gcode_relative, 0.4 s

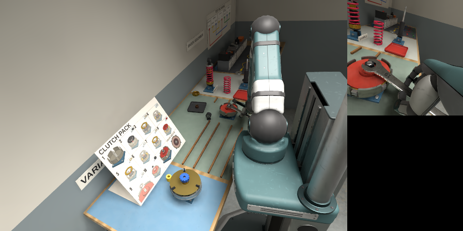R 110 -469 43, 38 -23 -90, -46 -89 3, 6, tips 19 32 106, 19 61 107, 6 45 63. Base. Camera 166 565 809, 27 -76 -59, -96 -24 -13

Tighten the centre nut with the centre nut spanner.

G91 G1 X-4.4 Y-1.0 Z0.1 A0.1 B0.3 C-0.1 S0.0
